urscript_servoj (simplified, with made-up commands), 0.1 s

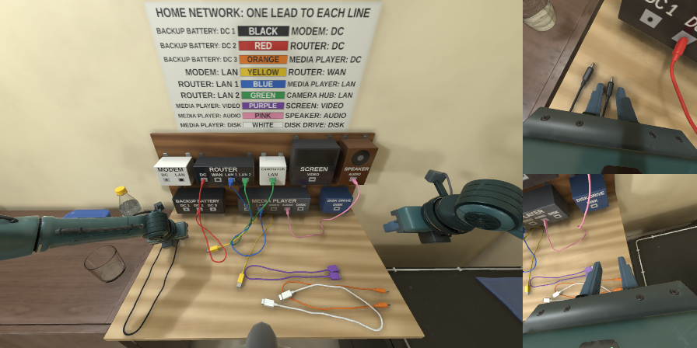R joints 39 84 -42 130 63 -70 48, 424 -343 217, 50 0 -87, 0 -100 0, 30. L joints 79 49 -116 91 46 -47 83, 541 311 17, 46 12 -88, 25 -97 -1, 24. Torso joints 494. Base. Head 0 34. Camera 118 0 591, 83 0 -56, 0 -100 0
right: servoj([0.6849, 1.4664, -0.7332, 2.2701, 1.0992, -1.2194, 0.8301])
right: rq_move(186)
left: servoj([1.3812, 0.8562, -2.0272, 1.5916, 0.7977, -0.8266, 1.4522])
left: rq_move(200)
set_torso([0.494])
set_base([0.000, 0.000, 0.0000])
set_head([0.0013, 0.5980])

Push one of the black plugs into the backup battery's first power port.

right: servoj([0.6857, 1.4626, -0.7333, 2.2679, 1.0983, -1.2224, 0.8291])
left: servoj([1.3703, 0.8500, -2.0258, 1.5787, 0.7926, -0.8187, 1.4542])
